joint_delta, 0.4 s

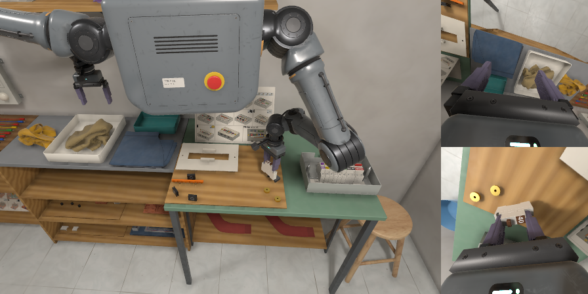R joints -38 26 1 118 -58 -66 130, 171 -282 116, 1 0 -100, 85 53 1, 44. L joints -12 102 -5 128 -69 -1 129, 310 436 378, 0 0 -100, 0 100 0, 94. Torso joints 741. Base. Camera -668 -64 926, 77 0 -64, -2 -100 -3

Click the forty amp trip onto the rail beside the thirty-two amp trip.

R506645504501434613281490 L498500501500500499500500 B500500500
